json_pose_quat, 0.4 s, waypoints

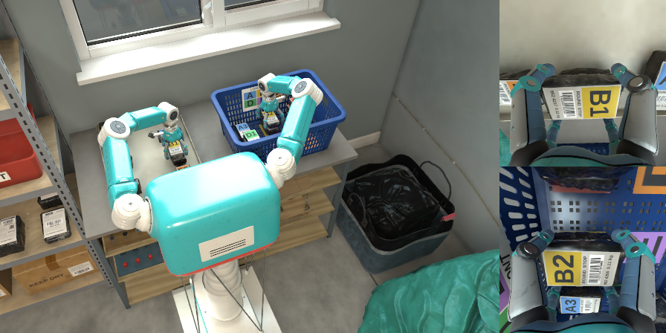R 534 -449 77, -1 -9 -100, -71 70 -5, 106, tips 0 -61 124, 60 0 124, 0 59 124, -59 0 124. L 517 26 73, -1 0 -100, 76 65 -1, 104, tips 0 59 124, 58 0 124, 0 -58 124, -58 0 124. Base. Camera -848 212 1447, 62 -25 -75, -37 -93 0
{"right": {"position": [0.534, -0.449, 0.077], "rotation": [0.023, 0.383, -0.923, 0.037], "gripper": 0.106, "thumb": [0.000, -0.061, 0.124], "index": [0.060, 0.000, 0.124], "middle": [0.000, 0.059, 0.124], "ring": [-0.059, 0.000, 0.124]}, "left": {"position": [0.517, 0.026, 0.073], "rotation": [0.005, -0.417, -0.909, 0.004], "gripper": 0.104, "thumb": [0.000, 0.059, 0.124], "index": [0.058, 0.000, 0.124], "middle": [0.000, -0.058, 0.124], "ring": [-0.058, 0.000, 0.124]}, "base": [0.000, 0.000, 0.000]}

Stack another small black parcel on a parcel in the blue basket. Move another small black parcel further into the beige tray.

{"right": {"position": [0.534, -0.449, 0.091], "gripper": 0.126, "thumb": [0.000, -0.072, 0.123], "index": [0.074, 0.000, 0.123], "middle": [0.000, 0.074, 0.123], "ring": [-0.073, 0.000, 0.123]}, "left": {"position": [0.519, 0.029, 0.093], "rotation": [0.005, -0.425, -0.905, 0.004], "gripper": 0.123, "thumb": [0.000, 0.069, 0.124], "index": [0.069, 0.000, 0.123], "middle": [0.000, -0.069, 0.123], "ring": [-0.068, 0.000, 0.123]}}
